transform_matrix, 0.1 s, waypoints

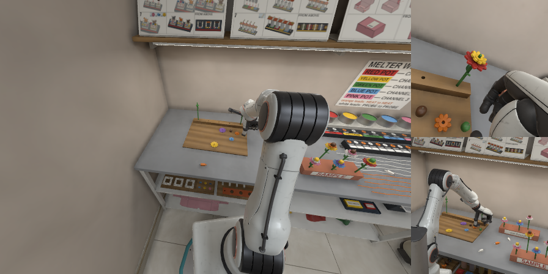R 673 -215 50, 1 0 -100, 72 -70 0, 21, tips 24 37 155, 24 97 157, 9 62 105, -14 58 93, -30 56 85. Base. Camera 22 146 689, 70 -8 -71, -12 -99 0
matrix: 0.696 0.718 0.005 0.673 0.718 -0.696 0.003 -0.215 0.006 0.002 -1.000 0.050; gripper: 0.021; thumb: 0.024 0.037 0.155; index: 0.024 0.097 0.157; middle: 0.009 0.062 0.105; ring: -0.014 0.058 0.093; little: -0.030 0.056 0.085
base: 0.000 0.000 0.000

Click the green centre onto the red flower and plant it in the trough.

matrix: 0.690 0.724 0.000 0.678 0.724 -0.690 0.001 -0.210 0.001 -0.001 -1.000 0.035; gripper: 0.017; thumb: 0.024 0.039 0.154; index: 0.024 0.094 0.156; middle: 0.009 0.062 0.104; ring: -0.014 0.058 0.094; little: -0.031 0.056 0.083
